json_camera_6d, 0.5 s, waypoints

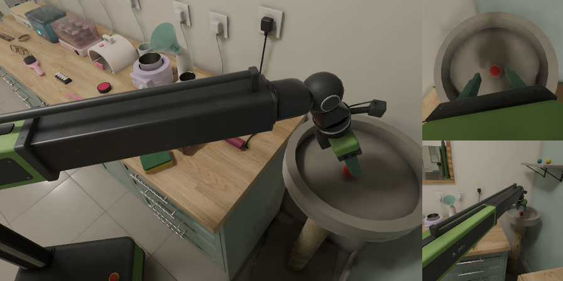R 341 44 635, 55 51 66, 6 76 -65, 64. Camera 1538, -8 -64 -76
{"arm": {"position": [0.341, 0.044, 0.635], "rotation": [0.832, -0.396, -0.387, 0.062, 0.761, -0.646], "gripper": 0.064}}

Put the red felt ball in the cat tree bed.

{"arm": {"position": [0.339, 0.022, 0.609], "rotation": [0.841, -0.388, -0.377, 0.062, 0.761, -0.646], "gripper": 0.064}}
